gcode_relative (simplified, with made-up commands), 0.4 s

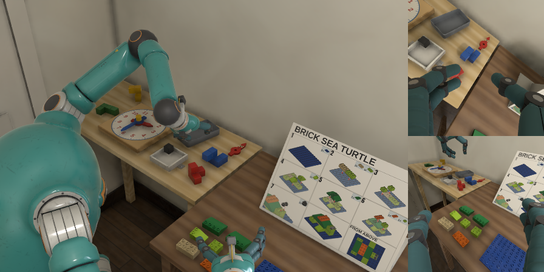R 444 -342 226, 30 91 -28, 95 -28 13, 126, tips 0 -75 146, 12 74 147, -12 74 147. L 482 86 234, 49 50 -72, 85 -45 27, 44, tips 0 31 145, 12 -30 146, -12 -30 146. Base. Camera 182 -974 1013, 24 78 -58, 96 -29 1

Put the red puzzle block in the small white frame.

T2 G91 G1 X-18.3 Y11.1 Z-41.3 A1.0 B6.2 C15.1 S44.5
